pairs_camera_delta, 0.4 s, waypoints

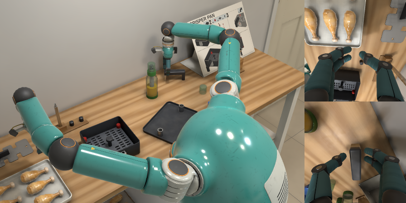R 79 -164 1806, 0 78 62, -4 -62 78, 43, tips 0 -30 145, 12 29 146, -12 30 146. L -426 170 1313, 2 78 62, -59 -49 64, 18, tips 0 18 146, 12 -17 146, -12 -17 146. Base. Camera 1068, -2 -78 -63

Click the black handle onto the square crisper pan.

R: position x=+0 y=+5 z=+4 rotation rx=+0.1 ry=-0.1 rz=+0.1 grip=-1 thumb thumb_x=+0 thumb_y=+0 thumb_z=+0 index index_x=+0 index_y=+0 index_z=+0 middle middle_x=+0 middle_y=+1 middle_z=+0 | L: position x=+0 y=+0 z=-1 grip=-1 thumb thumb_x=+0 thumb_y=+0 thumb_z=+0 index index_x=+0 index_y=+0 index_z=+0 | base forward=+0 left=+0 turn_left=+0.0
